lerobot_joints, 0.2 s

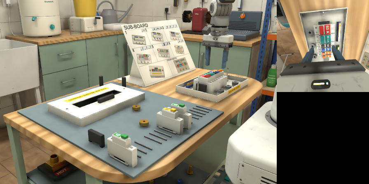R joints 41 30 107 0 43 -130, 443 -339 116, 0 0 -100, 100 -3 0, 62. Torso joints 506. Base. Camera -10 674 373, 62 -71 -34, -76 -65 -1
{"j1.pos": 41.5, "j2.pos": 29.9, "j3.pos": 107.2, "j4.pos": -0.1, "j5.pos": 42.7, "j6.pos": -129.7, "grip.pos": 56, "t1.pos": 506.5, "forward.pos": 0.0, "left.pos": 0.0, "turn_left.pos": 0.0}

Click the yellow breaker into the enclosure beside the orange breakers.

{"j1.pos": 37.3, "j2.pos": 25.5, "j3.pos": 115.1, "j4.pos": 0.0, "j5.pos": 39.6, "j6.pos": -125.6, "grip.pos": 56, "t1.pos": 506.5, "forward.pos": 0.0, "left.pos": 0.0, "turn_left.pos": 0.0}
